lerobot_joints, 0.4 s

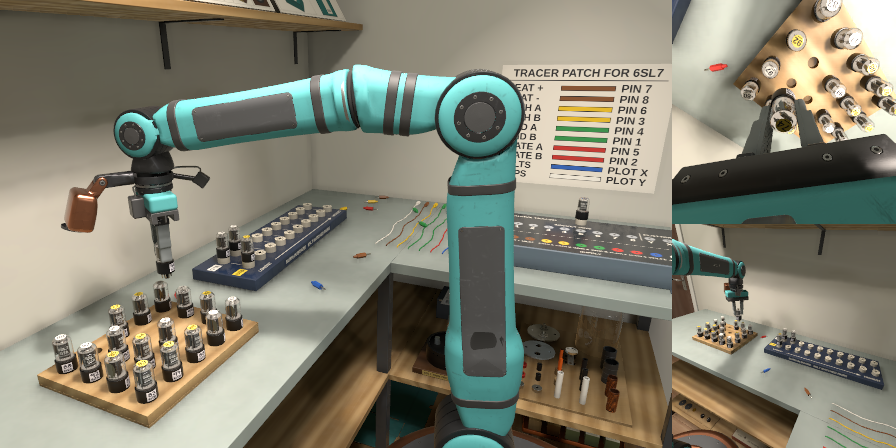R joints 6 -1 100 0 81 -46, 646 -61 172, 1 1 -100, -64 77 0, 27. Base. Camera 227 745 514, 11 -94 -33, -99 -11 -2
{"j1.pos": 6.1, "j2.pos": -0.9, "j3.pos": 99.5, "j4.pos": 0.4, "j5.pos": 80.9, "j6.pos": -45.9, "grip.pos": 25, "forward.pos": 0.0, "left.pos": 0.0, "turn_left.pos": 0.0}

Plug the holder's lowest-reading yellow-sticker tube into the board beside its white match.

{"j1.pos": 16.1, "j2.pos": -1.9, "j3.pos": 100.7, "j4.pos": 0.0, "j5.pos": 81.3, "j6.pos": -53.8, "grip.pos": 0, "forward.pos": 0.0, "left.pos": 0.1, "turn_left.pos": 0.0}
